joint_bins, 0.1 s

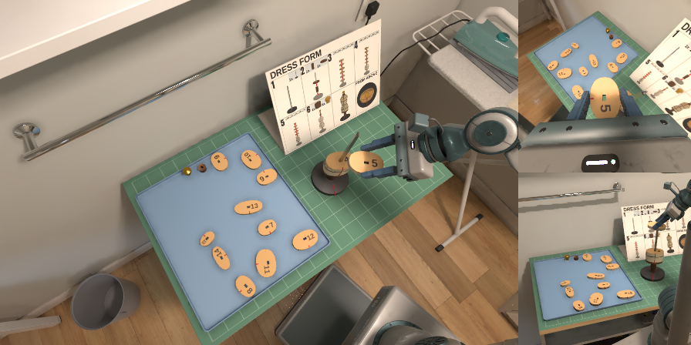R joints 120 40 100 112 -9 52 119, 432 -225 323, 53 34 -77, 61 -79 7, 53. Torso joints 507. Camera 432 135 893, 26 -29 -92, -74 -68 1

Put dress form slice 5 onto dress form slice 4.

121 132 123 115 127 145 120 99 128
